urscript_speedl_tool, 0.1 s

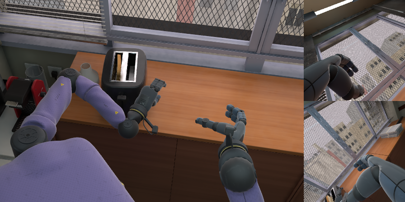R 175 688 572, -55 25 80, 84 21 51, 83, tips 17 -11 104, 26 92 107, 7 92 107. L 47 951 909, 42 45 79, -21 89 -40, 36, tips 17 -15 106, 26 -66 107, 7 -66 107. Camera 1176, 1 74 67, 100 -2 0

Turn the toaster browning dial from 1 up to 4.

speedl(in_tool([0.000, 0.000, 0.000, 0.00, 0.00, 0.00]), a=5) # right
rq_move(0) # right
set_thumb([0.000, 0.000, 0.000]) # right
set_index([0.000, 0.000, 0.000]) # right
set_middle([0.000, 0.000, 0.000]) # right
speedl(in_tool([-0.033, 0.084, -0.006, 0.25, -0.08, -0.31]), a=5) # left
rq_move(144) # left
set_thumb([0.000, 0.000, 0.000]) # left
set_index([0.000, 0.000, 0.000]) # left
set_middle([0.000, 0.000, 0.000]) # left
